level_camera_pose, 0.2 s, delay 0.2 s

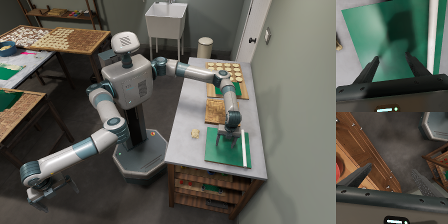R -501 921 330, 0 100 0, 79 0 61, 128. L 348 1066 718, 0 100 0, 98 0 -21, 84. Base. Camera 1971, -1 72 69, 100 1 0
R375730333500600500579500561128 L587767430500600500598500479084 B500500500

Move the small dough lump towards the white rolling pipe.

L596753429500600500598500479061
